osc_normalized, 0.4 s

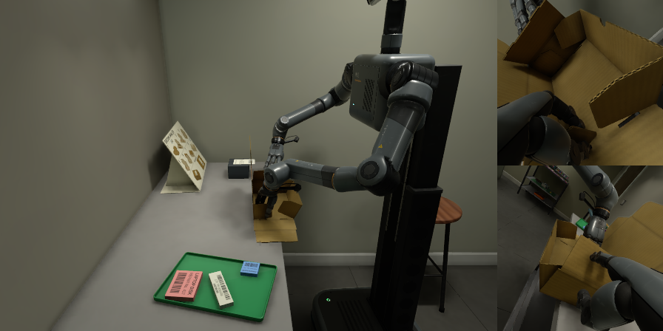R 393 -283 905, 7 16 -98, 33 93 18, 66, tips 23 66 109, 33 142 97, 6 154 100, -22 145 96. L 478 23 845, 19 13 -97, -7 99 12, 23, tips 19 -45 121, 25 -60 122, 6 -110 125, -16 -81 121. Base. Camera 594 1114 1462, -4 -94 -35, -100 5 -2

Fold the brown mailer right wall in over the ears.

[0.105, 0.191, 0.081, 0.233, -0.074, 0.081, 0.14, -0.030, -0.270, 0.062, -0.035, -0.339, 0.130, 0.000, -0.458, 0.060, 0.032, -0.319, 0.118, 0.000, 0.000, 0.000, 0.000, 0.000, 0.000, 0.83, 0.000, 0.000, 0.000, 0.000, 0.000, 0.000, 0.000, 0.000, 0.000, 0.000, 0.000, 0.000, 0.000, 0.000, 0.000]
